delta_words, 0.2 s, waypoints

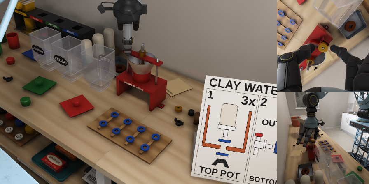R -26 516 991, 0 100 0, -1 0 100, 42, tips 0 -34 176, 30 125 157, 0 32 178, -30 125 157. Camera 728, 1 59 80, 100 -2 0

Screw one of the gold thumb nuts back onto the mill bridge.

R right 0 close 9t500505500i500500500m500495500r500499501
